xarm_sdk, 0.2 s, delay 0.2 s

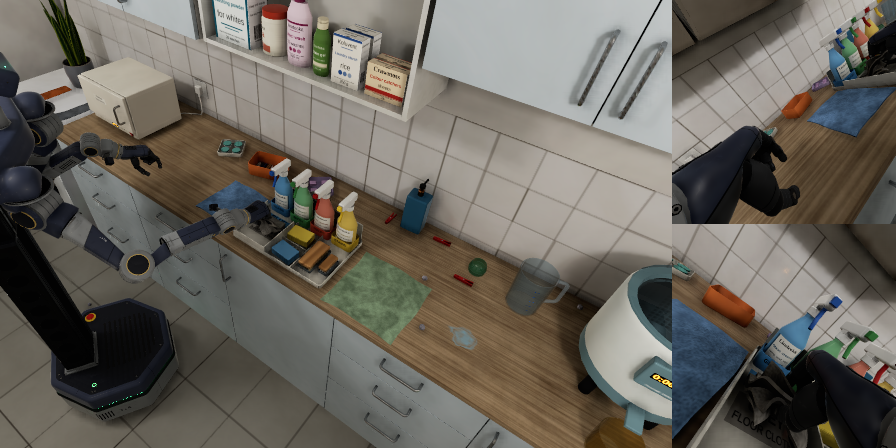R 720 -148 60, 38 21 -90, 78 45 43, 5, tips 15 29 125, 18 52 126, 6 45 63, -10 43 56, -22 42 51. L 384 213 122, 36 -3 -93, -93 -14 -35, 23, tips 15 -20 124, 15 -73 125, 7 -44 74, -10 -40 66, -21 -39 59. Base. Camera 422 -1304 1197, 34 63 -70, 91 -41 7
right.set_servo_cartesian([719.9, -147.7, 60.2, 154.3, 0.3, 120.1])
right.set_gripper_position(44)
right.move_thumb(14.8, 28.5, 125.2)
right.move_index(17.5, 52.0, 125.8)
right.move_middle(6.4, 44.9, 63.0)
right.move_ring(-10.4, 43.2, 55.8)
right.move_little(-21.8, 41.5, 51.1)
left.set_servo_cartesian([383.7, 213.3, 121.8, -159.2, -4.6, -83.4])
left.set_gripper_position(206)
left.move_thumb(15.2, -20.1, 124.2)
left.move_index(14.9, -73.0, 125.4)
left.move_middle(6.6, -43.8, 74.1)
left.move_ring(-9.8, -40.1, 65.8)
left.move_little(-21.2, -39.4, 59.4)
base.move(0.0, 0.0, 0.0)

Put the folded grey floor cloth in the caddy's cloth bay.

right.set_servo_cartesian([704.7, -156.7, 53.0, 155.6, 0.3, 120.1])
right.set_gripper_position(2)
right.move_thumb(16.2, 45.5, 120.7)
right.move_index(18.8, 38.2, 120.0)
right.move_middle(6.4, 45.0, 63.0)
right.move_ring(-10.7, 43.6, 55.4)
right.move_little(-21.1, 40.7, 51.5)
left.set_servo_cartesian([383.5, 212.9, 122.3, -159.1, -4.7, -83.4])
left.set_gripper_position(205)
left.move_thumb(15.3, -20.1, 124.2)
left.move_index(14.7, -73.1, 125.4)
left.move_middle(6.5, -43.8, 73.4)
left.move_ring(-9.9, -40.0, 65.8)
left.move_little(-20.9, -39.4, 59.4)
base.move(-0.1, 0.1, 0.0)
